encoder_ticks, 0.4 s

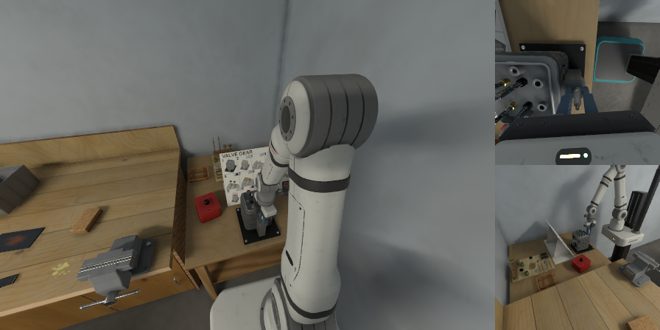R joints 3 14 141 0 25 78, 384 -20 152, 0 0 -100, -99 -15 0, 20. Torso joints 523. Base. Camera 7 132 785, 75 -16 -64, -21 -98 0
2087,2203,3652,2044,2336,2938,20,523,0,0,2048

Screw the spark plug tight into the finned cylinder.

2092,2201,3654,2058,2336,3490,0,523,0,0,2048
